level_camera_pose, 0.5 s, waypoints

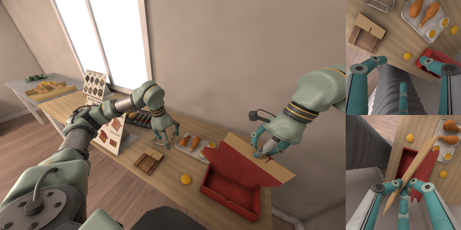R 280 329 251, -25 97 -1, 68 18 71, 1, tips 0 -10 147, 8 4 145, -6 4 146. L -21 417 398, 23 97 0, 81 -19 56, 80, tips 0 48 147, 42 -24 147, -41 -24 147. Base. Head 30 35. Camera 664, 0 58 82, 100 0 0
R570582313475597499568518571001t500500500i500500500m500500500 L495604349523597500581481556080t500500500i500500500m500500500 B500500500 E500500

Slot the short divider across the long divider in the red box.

R574584313500600500551500586000t500512493i490495494m512492492 L471632364504600500559497581080t500499500m500499500 E499500
